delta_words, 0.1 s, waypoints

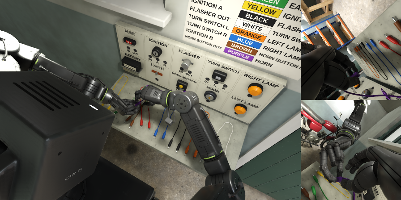R -39 665 421, -42 87 28, -80 -49 33, 21, tips 13 23 104, 20 56 105, 6 56 105, -9 34 56, -18 33 50. L -65 707 427, 82 40 42, -32 -29 90, 7, tips 12 -28 105, 19 -48 105, 5 -47 105, -9 -36 47, -18 -35 43. Base. Camera 868, -1 84 54, 100 1 0

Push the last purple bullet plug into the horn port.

R left 11 down 22 away 9 tipnear 1 ccw 1 tipleft 1 close 1t500499500r501501500l500500500 L right 0 close 7t500486496i499505498m500508497r501501500l501501501 B500500500
